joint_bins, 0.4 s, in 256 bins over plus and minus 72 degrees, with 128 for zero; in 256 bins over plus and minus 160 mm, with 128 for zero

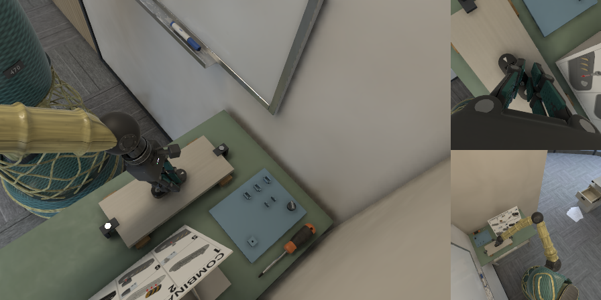R joints 135 22 39 112 102 37 54, 756 -42 867, 36 14 -92, 35 -94 -1, 15. Torso joints 479. Base. Camera 971 -269 1595, -17 46 -87, 87 49 10

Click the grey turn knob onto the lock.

128 126 129 124 128 128 129 50 128 128 128 128
